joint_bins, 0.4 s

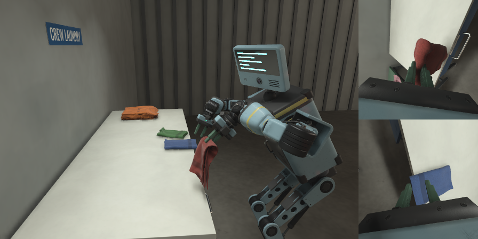R joints 96 64 -61 132 65 -83 -29, 486 -259 911, 46 11 -88, 89 1 46, 36. L joints 145 59 -93 134 68 -82 -13, 505 232 1054, 71 0 -71, -71 1 -71, 13. Torso joints 358. Base. Camera 692 1269 1489, -5 -95 -29, -100 6 -2

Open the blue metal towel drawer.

128 127 128 128 128 127 128 82 128 128 128 128 128 128 128 17 128 83 180 128
